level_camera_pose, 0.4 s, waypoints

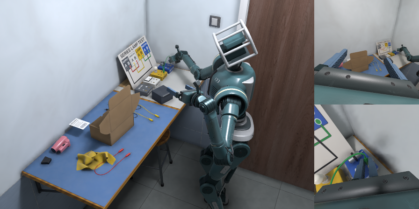R 111 1365 2570, -44 60 67, 83 -1 56, 12. L 102 910 1420, -59 7 80, 79 25 56, 110. Base. Camera 1460, 0 58 82, 100 0 0
R528841893456560567583499556012 L526728605441507580579525556110 B500500500

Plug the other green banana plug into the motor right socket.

R528842892456559567583500555000
